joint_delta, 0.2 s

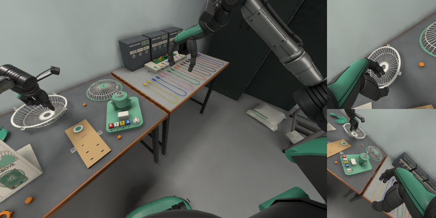R joints 74 60 -42 108 84 -84 7, 500 -221 328, 1 0 -100, 82 58 0, 62, tips 15 8 125, 24 85 126, 7 86 126, -10 40 66, -21 39 59. L joints 83 46 -84 70 49 -71 71, 655 359 123, -1 0 -100, -77 -64 1, 35, tips 15 -22 124, 23 -72 125, 6 -72 125, -10 -40 66, -22 -39 59. Torso joints 275. Base. Camera 120 -25 530, 65 -23 -72, -30 -95 3

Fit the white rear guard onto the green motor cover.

R500500500499500500500499t500500500i500501500m500500500r500500500l500500500 L481509489459498549487499t501499500i500500500m500500500r500500500l500500500 B500500500
